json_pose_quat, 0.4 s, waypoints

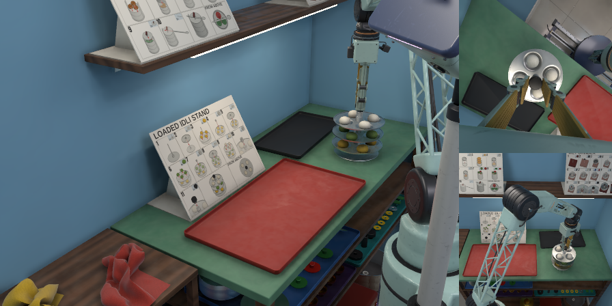R 456 -565 1030, 0 0 -100, -42 91 0, 37. Camera -175 1226 1715, 51 -74 -43, -83 -56 -2
{"arm": {"position": [0.456, -0.565, 1.030], "rotation": [0.001, -0.215, 0.977, 0.002], "gripper": 0.037}}

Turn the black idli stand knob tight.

{"arm": {"position": [0.455, -0.565, 1.030], "rotation": [0.001, 0.115, 0.993, 0.002], "gripper": 0.000}}
